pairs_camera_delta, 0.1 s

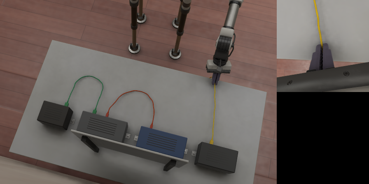R 388 -50 1575, -4 77 63, -100 -4 -1, 3. Base. Camera 1509, -1 -30 -95

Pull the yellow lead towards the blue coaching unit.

position x=+0 y=-1 z=-5 rotation rx=+0.7 ry=+0.0 rz=+0.0 grip=+2
